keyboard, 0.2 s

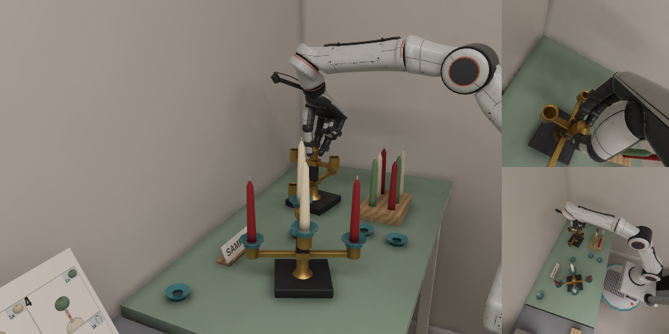R 182 442 1344, -14 98 -13, 64 19 74, 21, tips 22 43 176, 35 85 179, 8 86 178, -14 60 80, -31 60 72. Base. Camera 627, -1 34 94, 100 3 0

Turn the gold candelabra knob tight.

> e15 x15 thumb 0 -1 0
